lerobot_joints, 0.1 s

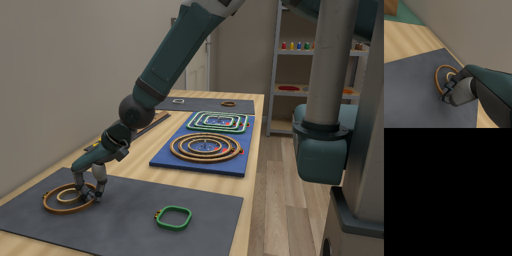R joints -100 55 89 -2 3, -70 638 20, -3 0 -100, -14 99 0, 1, tips 15 37 125, 21 53 125, 4 53 125. Torso joints 649. Base. Camera -570 260 400, 91 25 -34, 26 -96 0
{"j1.pos": -100.1, "j2.pos": 55.3, "j3.pos": 89.3, "j4.pos": -1.8, "j5.pos": 2.6, "grip.pos": 1, "thumb_x.pos": 15.0, "thumb_y.pos": 37.4, "thumb_z.pos": 124.9, "index_x.pos": 20.8, "index_y.pos": 53.3, "index_z.pos": 124.9, "middle_x.pos": 3.7, "middle_y.pos": 52.8, "middle_z.pos": 125.5, "t1.pos": 648.7, "forward.pos": 0.0, "left.pos": 0.0, "turn_left.pos": 0.0}

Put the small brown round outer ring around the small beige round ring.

{"j1.pos": -100.1, "j2.pos": 55.5, "j3.pos": 89.2, "j4.pos": -2.0, "j5.pos": 2.6, "grip.pos": 0, "thumb_x.pos": 16.9, "thumb_y.pos": 54.9, "thumb_z.pos": 118.7, "index_x.pos": 20.1, "index_y.pos": 45.3, "index_z.pos": 121.5, "middle_x.pos": 4.1, "middle_y.pos": 47.0, "middle_z.pos": 122.7, "t1.pos": 648.5, "forward.pos": 0.0, "left.pos": 0.0, "turn_left.pos": 0.0}
